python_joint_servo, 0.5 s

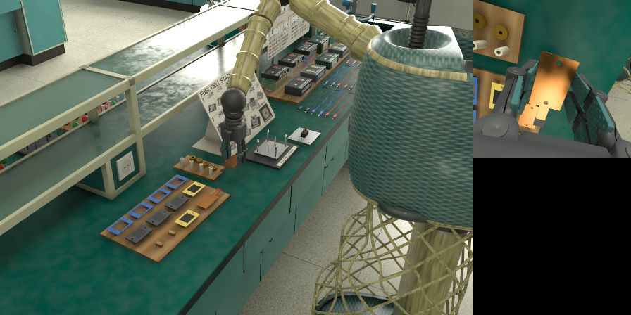R joints 114 32 45 122 92 53 9, 593 -98 954, 0 0 -100, -95 31 0, 50. Torso joints 758. Base. Camera 233 1411 1934, 19 -82 -53, -97 -22 0
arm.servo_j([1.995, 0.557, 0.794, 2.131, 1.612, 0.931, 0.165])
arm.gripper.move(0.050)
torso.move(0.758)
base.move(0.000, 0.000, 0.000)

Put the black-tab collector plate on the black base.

arm.servo_j([2.098, 0.805, 0.636, 2.273, 1.511, 0.935, 0.054])
arm.gripper.move(0.045)
